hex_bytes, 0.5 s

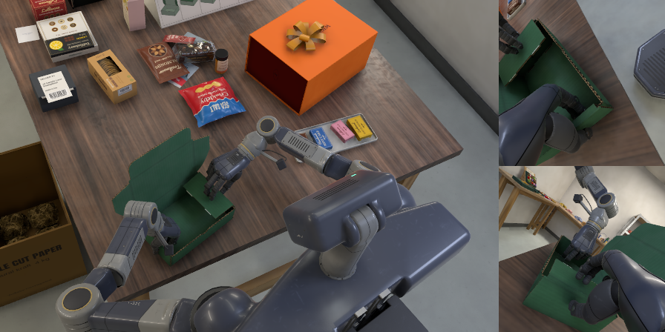R 47 1421 884, -36 88 -31, -66 -48 -58, 35, tips 15 22 124, 23 72 126, 6 71 124, -10 40 66, -22 39 60. L -103 1481 727, -27 95 -15, -74 -30 -60, 4, tips 16 -33 124, 22 -52 122, 7 -53 121, -10 -43 56, -22 -42 51. Base. Camera 1496, 8 82 57, 100 -10 0

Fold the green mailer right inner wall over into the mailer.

8037DD89FC5B809802A24800800800800800800800800800800800800800800800800800800800800800FFF800800800800800800800800800800800800800800800800800800
